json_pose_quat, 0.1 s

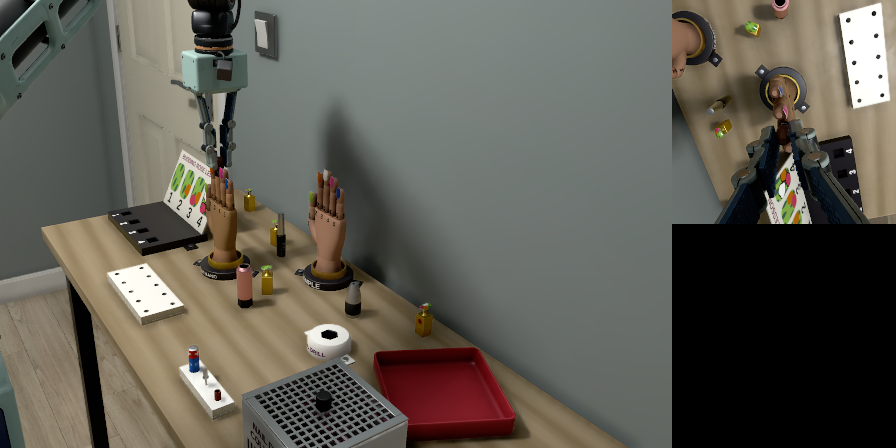R 524 413 222, 0 0 -100, -100 -3 0, 14. Base. Camera 65 -604 575, 53 75 -40, 82 -57 3
{"arm": {"position": [0.524, 0.413, 0.222], "rotation": [0.003, -0.717, 0.697, 0.000], "gripper": 0.014}, "base": [0.000, 0.000, 0.000]}

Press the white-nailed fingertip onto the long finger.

{"arm": {"position": [0.524, 0.413, 0.218], "rotation": [0.003, -0.717, 0.697, 0.001], "gripper": 0.000}}
